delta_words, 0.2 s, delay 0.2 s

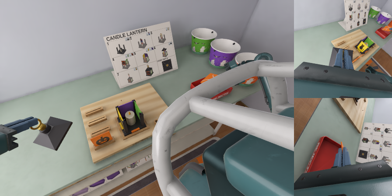R 326 511 560, -76 64 12, -61 -76 24, 2. L -360 363 240, 26 55 79, 95 0 -31, 5. Camera 1428, -2 74 67, 100 3 0

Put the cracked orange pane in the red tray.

R right 31 down 14 away 19 tipaway 7 ccw 2 close 2 L right 0 close 5
